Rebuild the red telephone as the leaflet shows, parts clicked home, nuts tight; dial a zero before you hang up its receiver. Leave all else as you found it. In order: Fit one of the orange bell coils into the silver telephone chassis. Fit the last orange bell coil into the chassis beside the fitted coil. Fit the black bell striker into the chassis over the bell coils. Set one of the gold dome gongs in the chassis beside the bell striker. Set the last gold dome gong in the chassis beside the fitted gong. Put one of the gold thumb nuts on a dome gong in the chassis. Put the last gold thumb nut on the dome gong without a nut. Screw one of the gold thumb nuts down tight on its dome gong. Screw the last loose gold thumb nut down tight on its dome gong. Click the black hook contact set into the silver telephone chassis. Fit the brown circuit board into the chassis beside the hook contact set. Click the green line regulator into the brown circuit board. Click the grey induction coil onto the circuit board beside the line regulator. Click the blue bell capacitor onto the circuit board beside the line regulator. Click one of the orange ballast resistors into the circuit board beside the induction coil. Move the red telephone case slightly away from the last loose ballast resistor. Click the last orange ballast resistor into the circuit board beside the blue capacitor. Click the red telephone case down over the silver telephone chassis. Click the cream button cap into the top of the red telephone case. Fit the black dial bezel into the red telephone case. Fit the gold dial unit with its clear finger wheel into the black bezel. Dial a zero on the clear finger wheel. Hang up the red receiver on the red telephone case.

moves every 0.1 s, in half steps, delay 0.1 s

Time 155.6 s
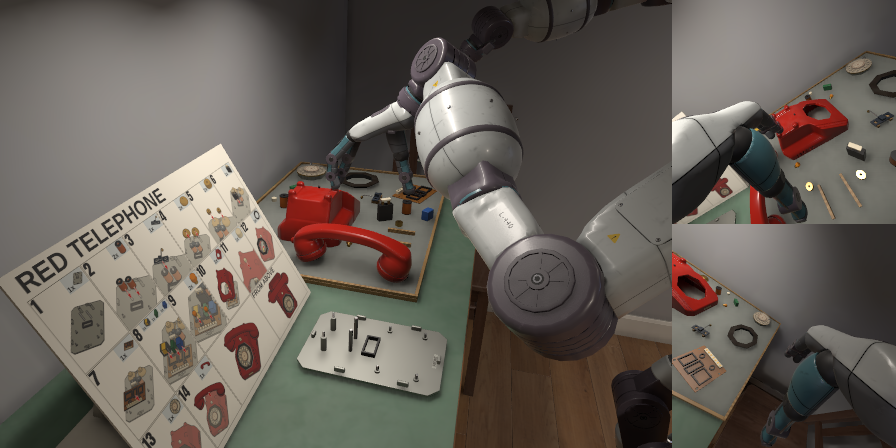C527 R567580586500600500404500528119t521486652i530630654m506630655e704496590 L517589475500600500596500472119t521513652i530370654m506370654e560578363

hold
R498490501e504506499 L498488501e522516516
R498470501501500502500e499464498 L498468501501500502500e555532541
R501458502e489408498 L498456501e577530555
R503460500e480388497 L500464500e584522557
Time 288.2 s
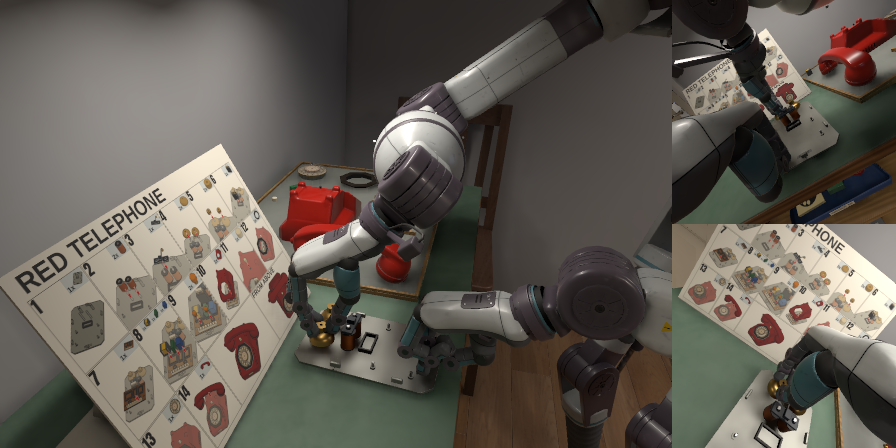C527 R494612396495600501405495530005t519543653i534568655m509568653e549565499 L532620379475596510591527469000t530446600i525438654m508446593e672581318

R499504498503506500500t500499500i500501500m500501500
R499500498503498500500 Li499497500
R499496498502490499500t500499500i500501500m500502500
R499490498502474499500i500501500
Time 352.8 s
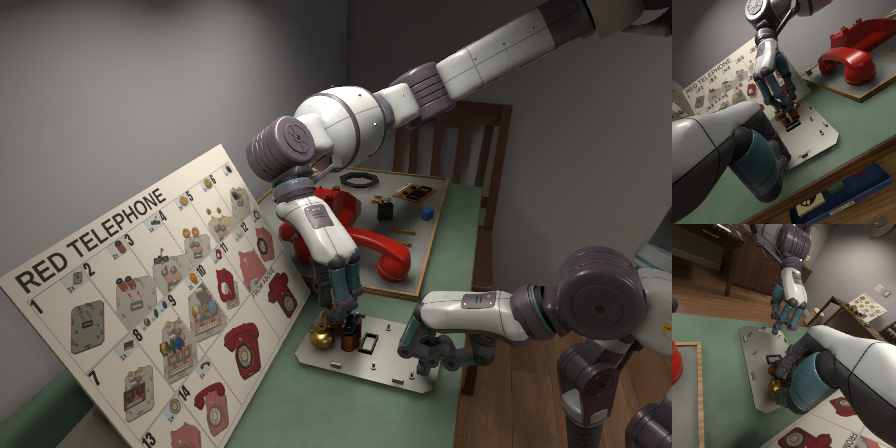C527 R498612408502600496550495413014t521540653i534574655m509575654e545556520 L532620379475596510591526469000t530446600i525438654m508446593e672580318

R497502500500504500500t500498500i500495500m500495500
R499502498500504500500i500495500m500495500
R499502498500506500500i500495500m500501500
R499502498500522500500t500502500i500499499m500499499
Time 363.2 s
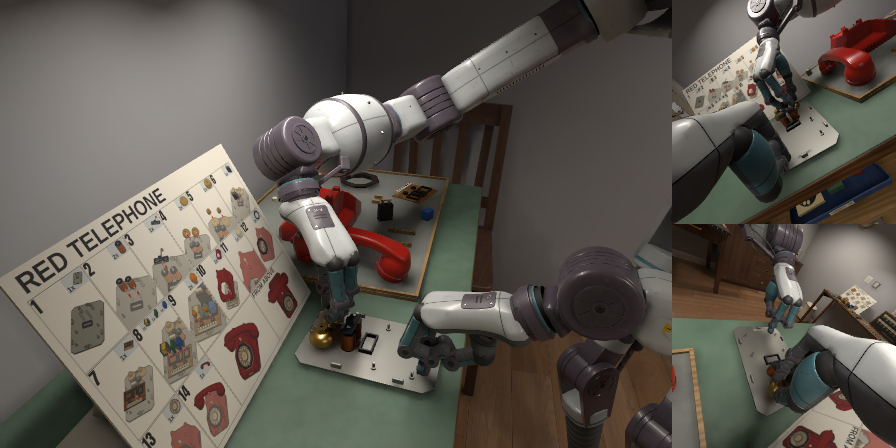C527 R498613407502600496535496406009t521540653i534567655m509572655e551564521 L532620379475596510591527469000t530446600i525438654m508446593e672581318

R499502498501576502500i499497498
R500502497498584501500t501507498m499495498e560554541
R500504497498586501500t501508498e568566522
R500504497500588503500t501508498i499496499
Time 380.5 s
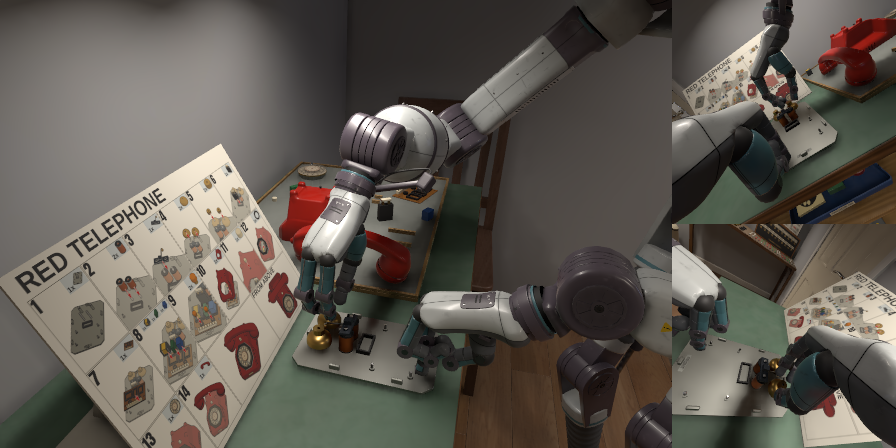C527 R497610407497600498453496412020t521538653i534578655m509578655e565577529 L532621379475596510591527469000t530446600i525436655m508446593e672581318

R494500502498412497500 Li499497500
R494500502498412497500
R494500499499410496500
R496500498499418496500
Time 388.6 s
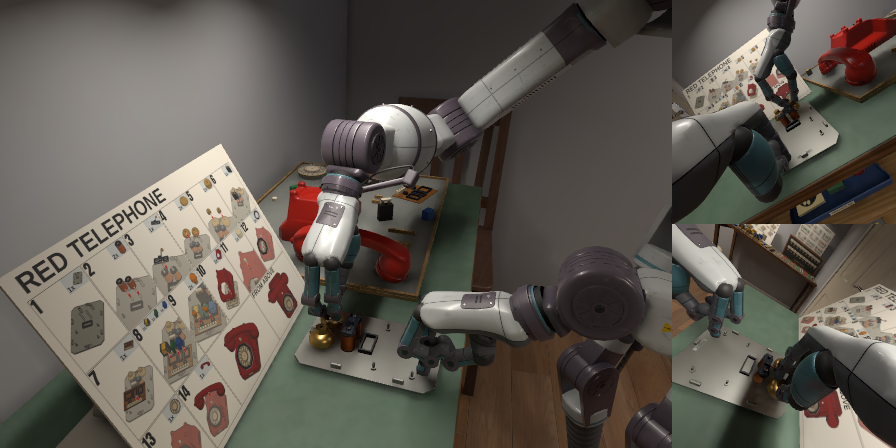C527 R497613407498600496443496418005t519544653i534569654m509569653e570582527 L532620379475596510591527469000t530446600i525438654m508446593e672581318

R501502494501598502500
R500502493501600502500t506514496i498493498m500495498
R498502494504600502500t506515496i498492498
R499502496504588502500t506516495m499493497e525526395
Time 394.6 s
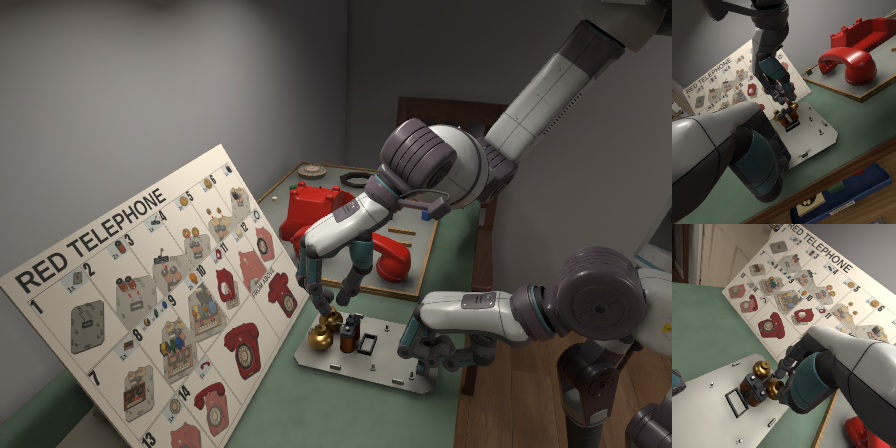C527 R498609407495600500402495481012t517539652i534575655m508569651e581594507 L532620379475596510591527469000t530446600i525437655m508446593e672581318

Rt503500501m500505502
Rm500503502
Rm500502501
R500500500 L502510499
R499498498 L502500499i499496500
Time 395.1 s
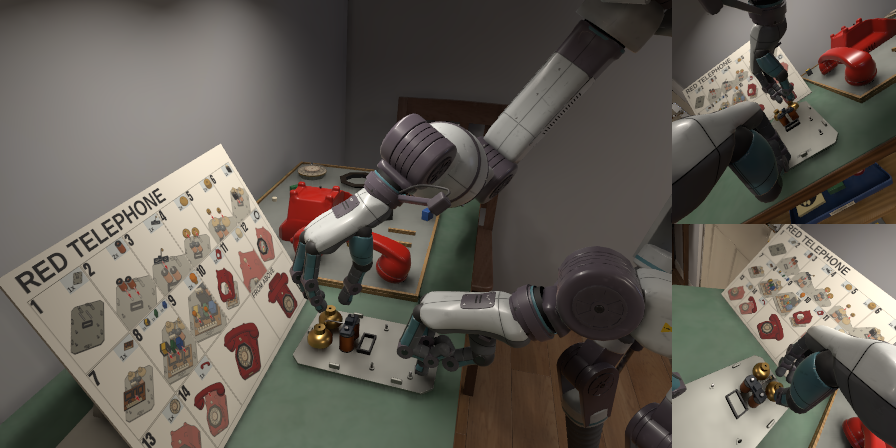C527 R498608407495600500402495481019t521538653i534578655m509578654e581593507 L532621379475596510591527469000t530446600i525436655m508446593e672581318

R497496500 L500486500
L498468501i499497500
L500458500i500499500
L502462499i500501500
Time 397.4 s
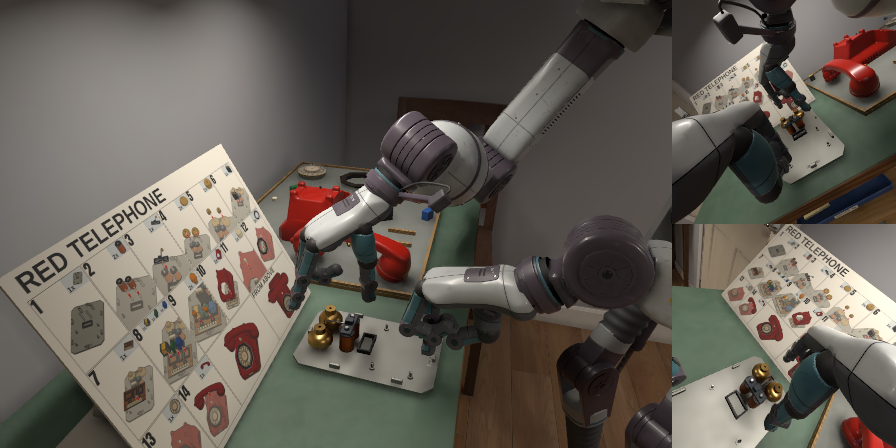C527 R498607407495600500402495481078t522491653i525626654m508555601e580593507 L532611379476597509592525469000t529446600i526441653m508446593e670578316

Ri497504498m501500492
hold
Rm500500499
R500496500t499508502i499492502
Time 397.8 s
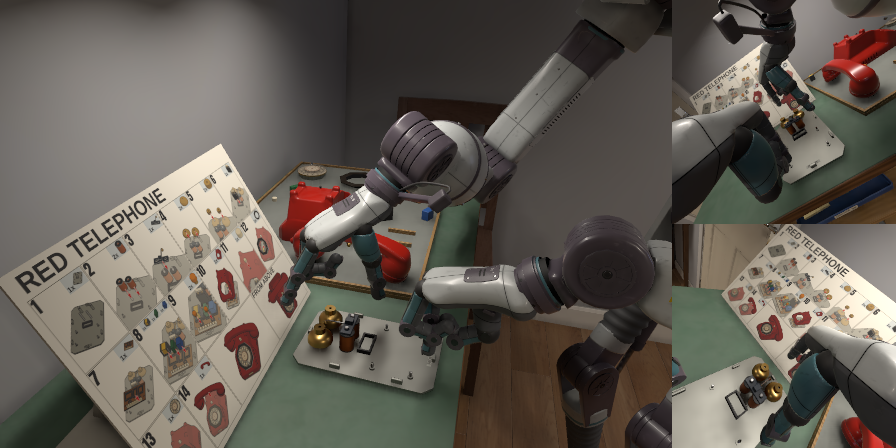C527 R498607407495600500402495481086t522486651i522630653m509555593e580593507 L532611379476597509592525469000t529446600i526441653m508446593e670578316

R500484503t500512502i500488502
R503468510t500514502i500486502
R510450530t500513500i500488500
R516440555500498500500t500510500i500490500
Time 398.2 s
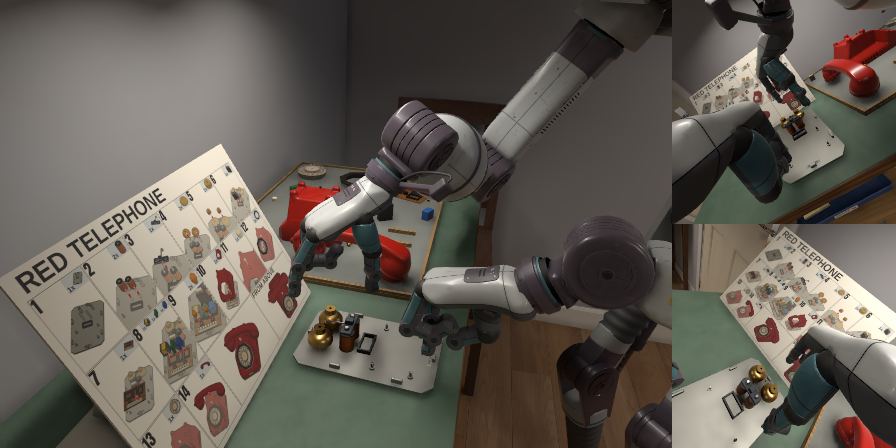C527 R499600410495600499402495481063t522501654i522614655m508555593e579593509 L532611379476597509592526469000t529446600i526441653m508446593e670578316

R524448584t500509500i500489500
R530462605502496499500t500509500i500489500
R534476614502496499500t500511500i500489500e526492607
R534484617t500509500i500489500
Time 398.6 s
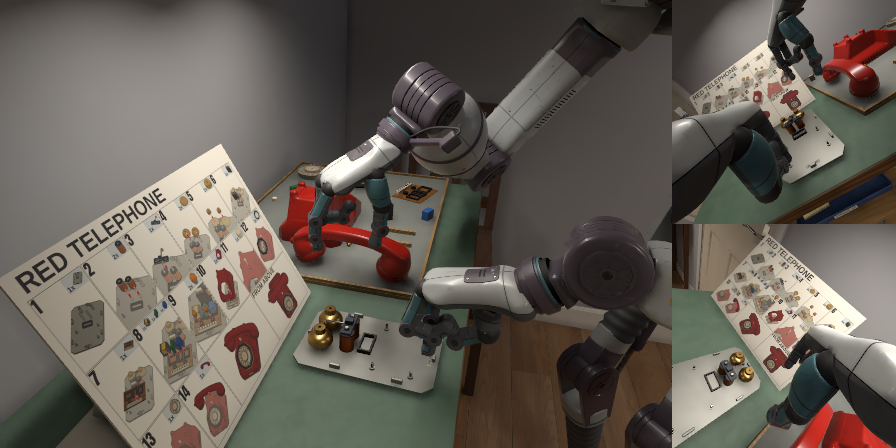C527 R505591430494600499402494479044t522513654i522600655m508554593e583591527 L532611379476597509592526469000t529446600i526441653m508446593e670578316

R535492618500496497500t500509500i500495500
R535494618t500508500i500495500
R535494618502496499500t500501500i500496500m500500499
R534494617500496500500t500509498i501486498m500500497
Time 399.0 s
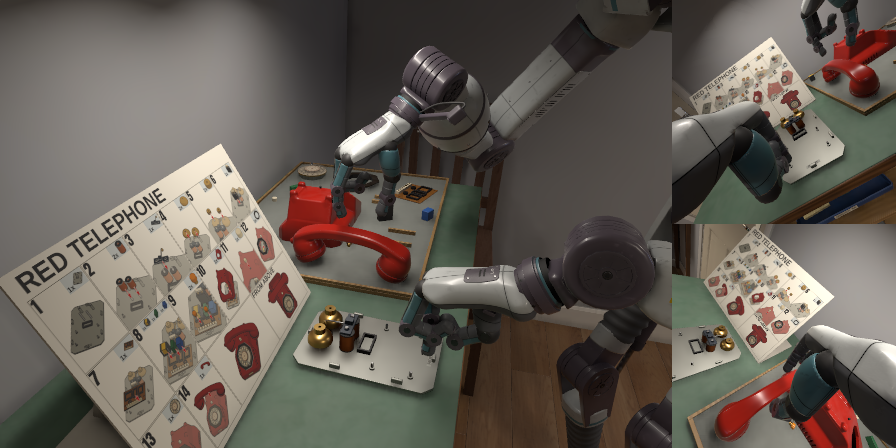C527 R512590456494600499403494476031t522522654i522593655m508554593e594587551 L532611379476597509592526469000t529446600i526441653m508446593e670578315

R534496617499496498500t500501500i500499500m500499500
R535496616500496497500t500503500i500498500m500500501
R533498612t500499501i499506501
R531500606502498499500
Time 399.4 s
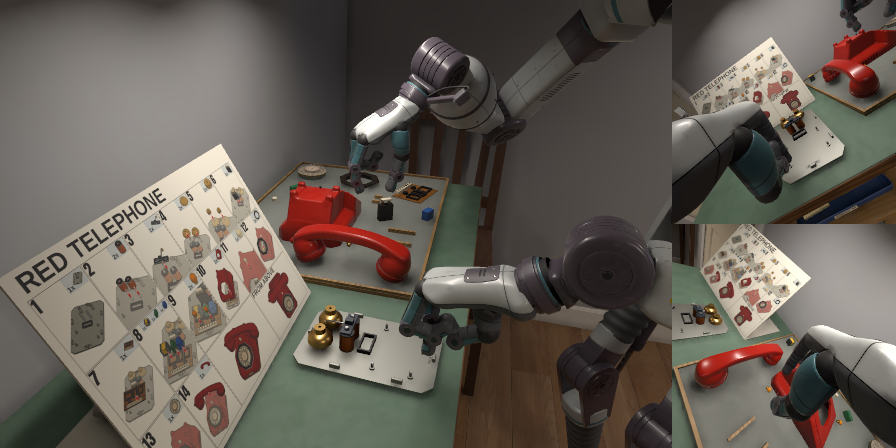C527 R519589481495600499404495473027t521525653i522589655m509554593e610577576 L532611379476597509592526469000t529446600i526441653m508446593e670578316

R530508602500498500500e601472560
R529514600500498500500e611488540
R524524584e593488529
R515528558
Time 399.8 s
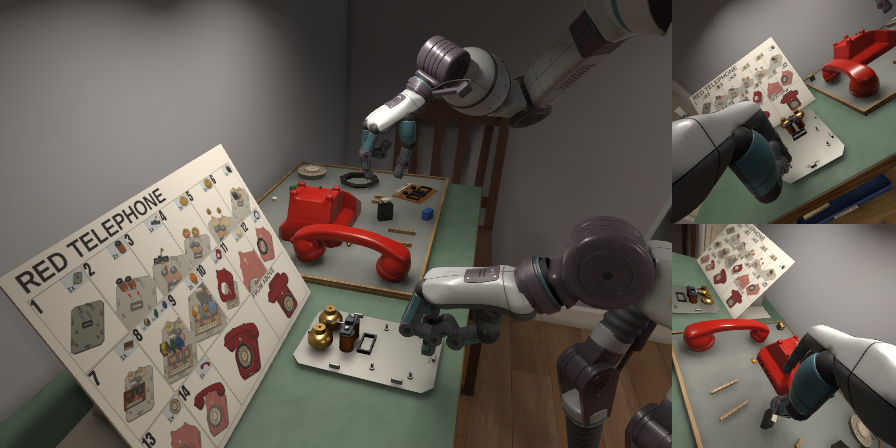C527 R525591501495600498404494472028t521524654i522592655m509554593e632571587 L532611379476597509592526469000t529446600i526441653m508446593e670578316

R508528531
R503524515
R499518506
R500512503
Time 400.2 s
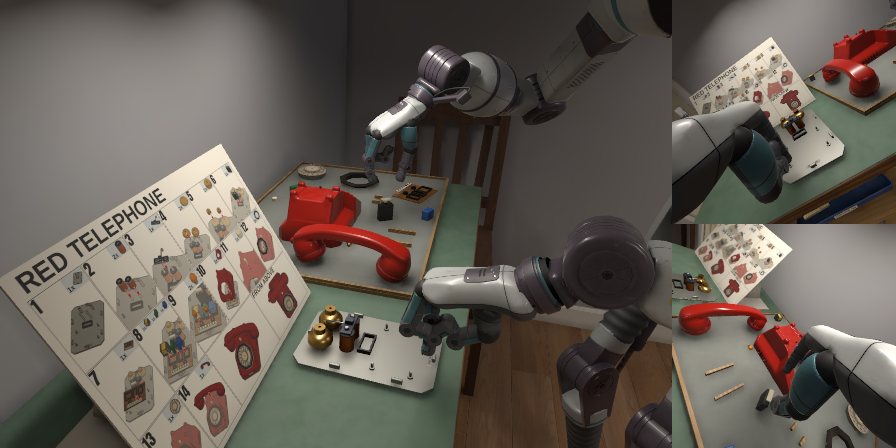C527 R527596506495600499404495472028t521524654i522592655m509554593e638571588 L532611379476597509592525469000t529446600i526441653m508446593e670578316

R500506500
hold
hold
L500500500
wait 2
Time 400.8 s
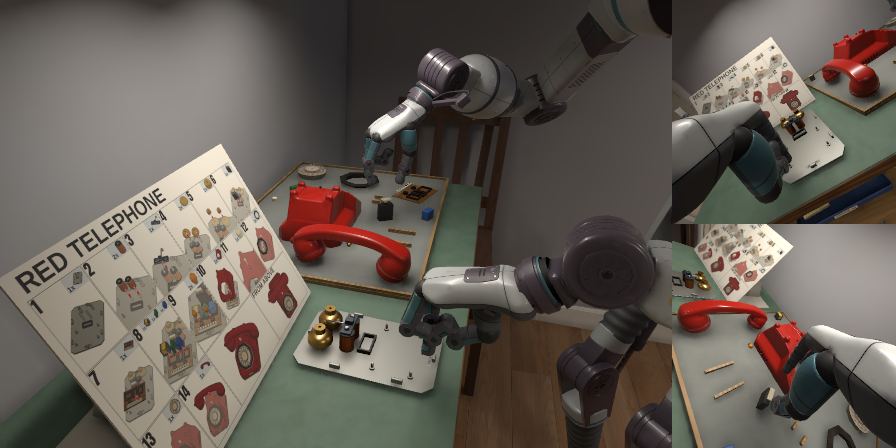C527 R526597506495600499404495472028t521524654i522592655m509554593e638571588 L532611379476597509592525469000t529446600i526441653m508446593e670578316

R501518502
R501536502
R501554502
R501562502500502500500
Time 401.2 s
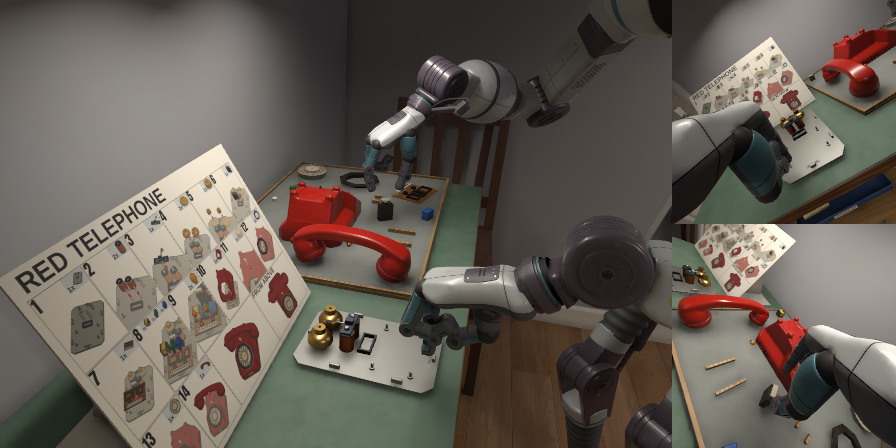C527 R527604506495600499404495472028t521524654i522592655m509554593e641573587 L532611379476597509592525469000t529446600i526441653m508446593e670578316

R501558502
R500546500
R500530500
R500518500
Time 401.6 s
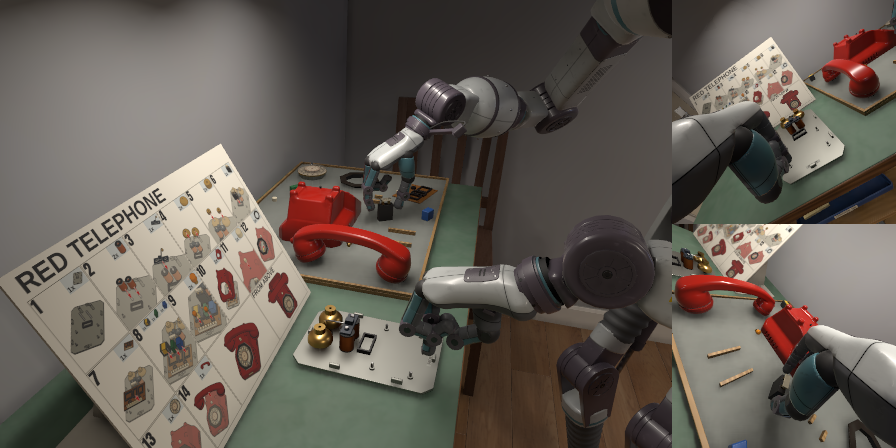C527 R527614507495600499404495473028t521524654i522592655m509554593e645576584 L532611379476597509592525469000t529446600i526441653m508446593e670578316

R502508499
hold
R500500500
Rt500504500i500497500
Rt500507500i501494500
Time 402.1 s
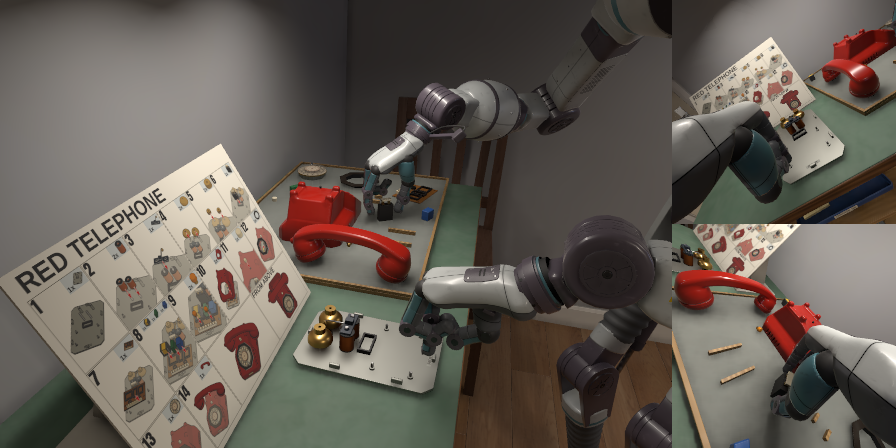C527 R527615507495600499404495473028t521525654i522592655m509554593e645576584 L532611379476597509592525469000t529446600i526441653m508446593e670578316

hold
Rt500506500i501494500
Rt500505500i501494500
Rt500505500i500495500
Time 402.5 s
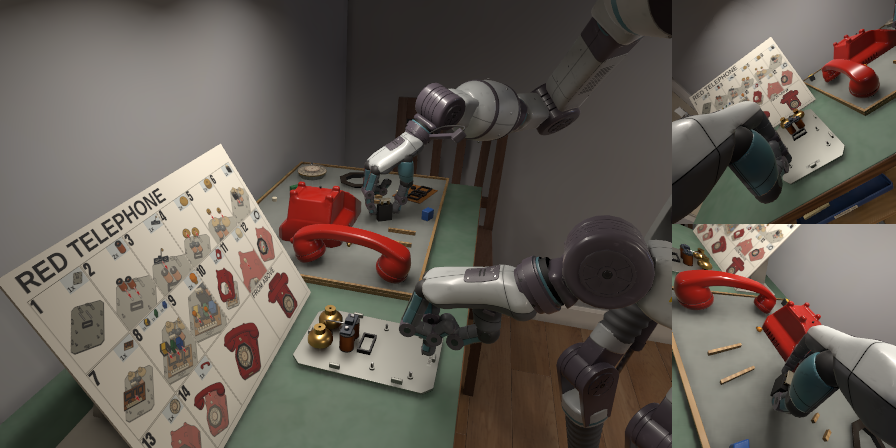C527 R527615507495600499404495473017t522532654i523585655m509554593e645576584 L532611379476597509592525469000t529446600i526441653m508446593e670578316

Rt500505499i500495499
Rt501516496i502485496m500500497
Rt502526491i504475491m500499496
Rt503529490i505472490
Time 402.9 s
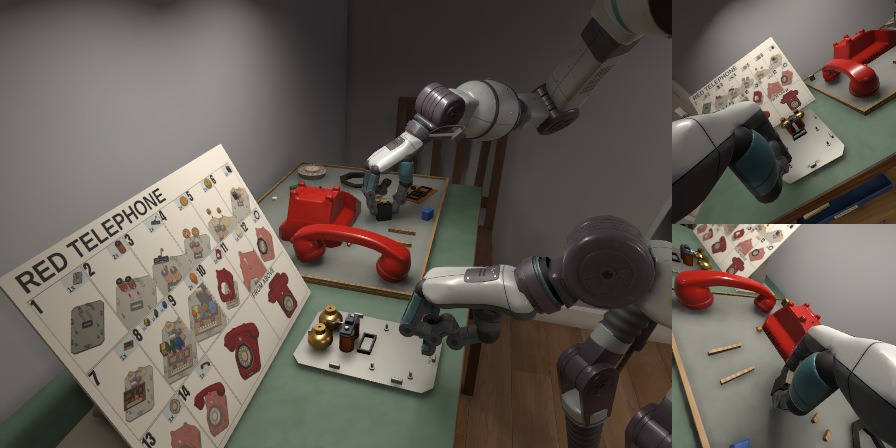C527 R527615507495600499404495473014t522534654i523583655m509554591e645576584 L532611379476597509592525469000t529446600i526441653m508446593e670578316

Rt503530490i505471490m500500496
Rm500500496
Rm500500496
Rm500500496
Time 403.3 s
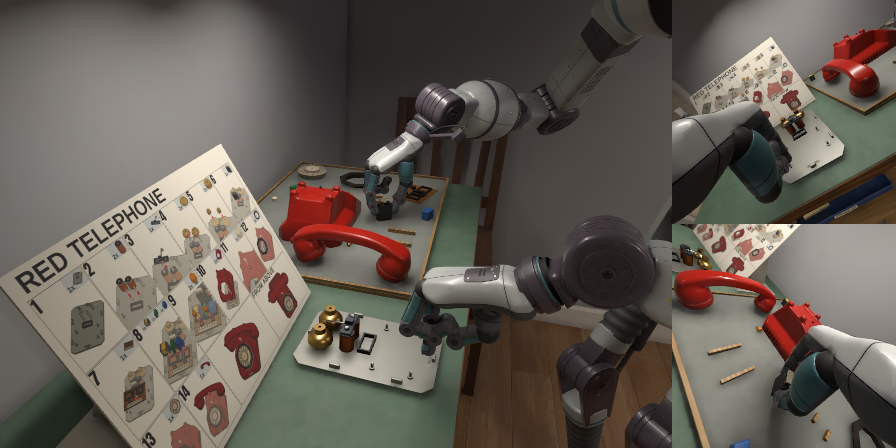C527 R527615507495600499404495473013t521534653i524582655m509554586e645576584 L532611379476597509592525469000t529446600i526441653m508446593e670578316

hold
Rm500500496
hold
Rt505530490m500501497
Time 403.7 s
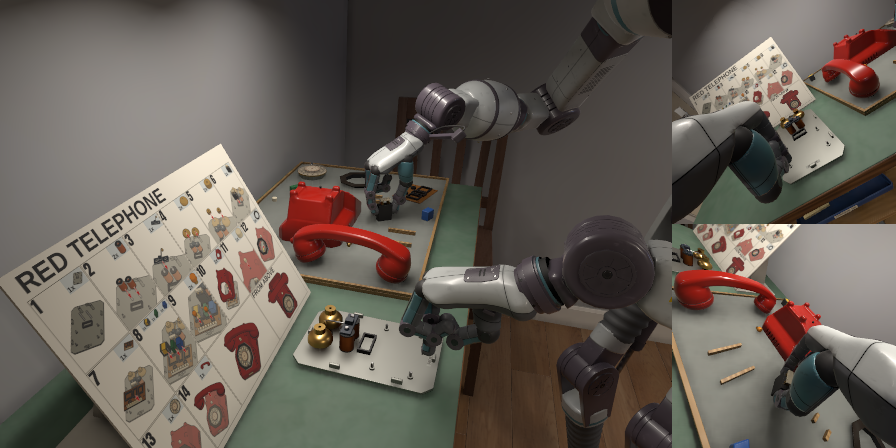C527 R527615507495600499404495473013t521534653i524582655m509554582e645576584 L532611379476597509592525469000t529446600i526441653m508446593e670578316

hold
R500496500
R500486500m500501499
R500474500
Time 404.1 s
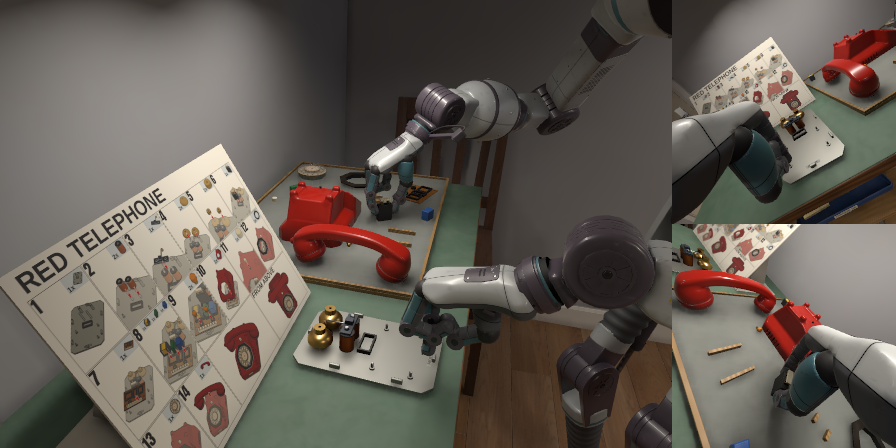C527 R527615507495600499404495473014t521534653i524582655m509555580e645576584 L532611379476597509592525469000t529446600i526441653m508446593e670578316

R500464497
R498452487
R495434469500498500500
R490430445500492500500
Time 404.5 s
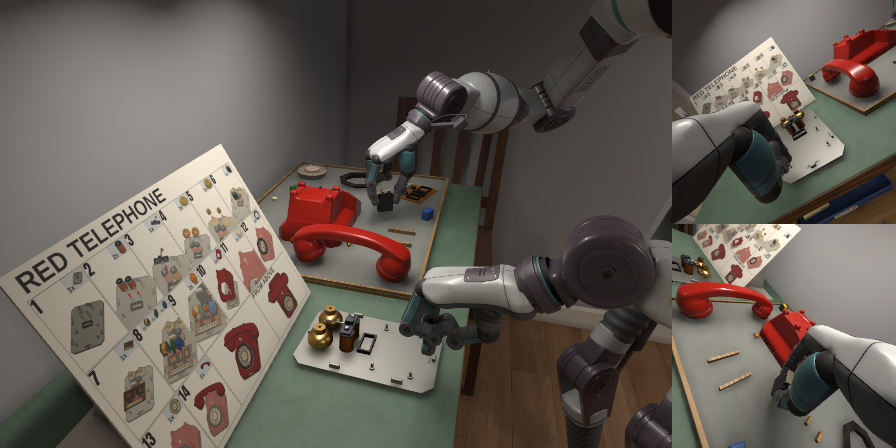C527 R527606504495600499404495473014t521534653i524582655m509556579e639575585 L532611379476597509592525469000t529446600i526441653m508446593e670578316

R488438419500484500500
R485454402500476500500
R484468393499472498500
R483480389499468498500
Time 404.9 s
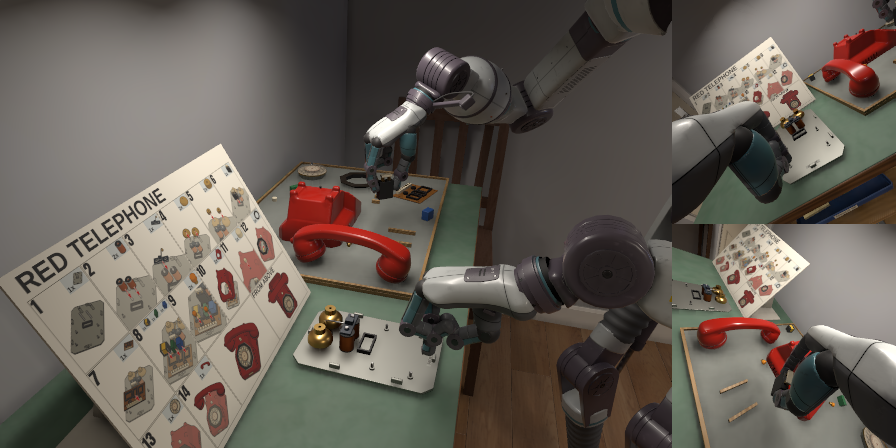C527 R524593486495600498408495460014t521534653i524582655m509556579e619576580 L532611379476597509592525469000t529446600i526441653m508446593e670578316

R483488386499466498500
R483492386497468500500
R482494384497468500500
R482494384497468500500e425524418
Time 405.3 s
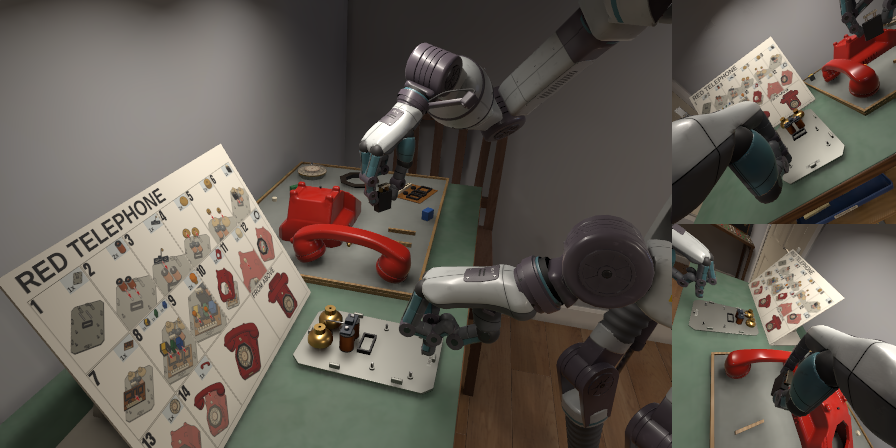C527 R520591462496600498420495440014t521534653i524582655m509556579e599579567 L532611379476597509592525469000t529446600i526441653m508446593e670578316

R482494384497468500500e429522413
R483496386497466500500e431516412
R483494386497466500500
R482496384497468500500t506530490
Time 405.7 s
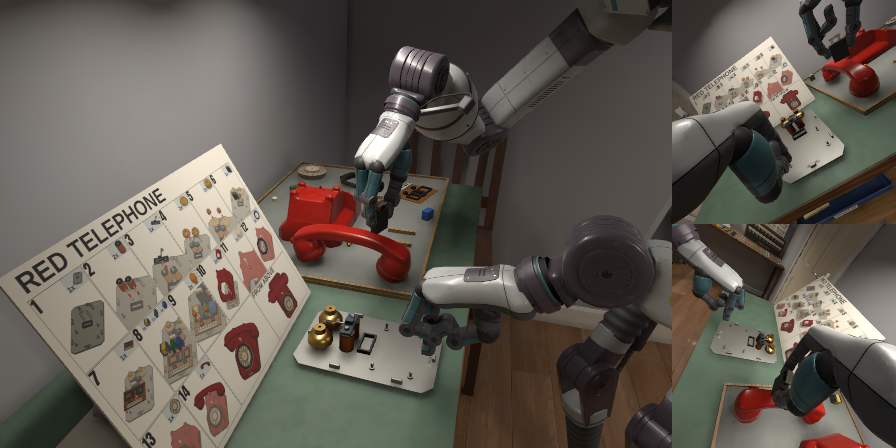C527 R517590437498600497438496422014t521534653i524582655m509556579e583583548 L532611379476597509592525469000t529446600i526441653m508446593e670579316

R482500384497468500500
R483512386497470500500
R483526389497472500500
R485548402499478498500
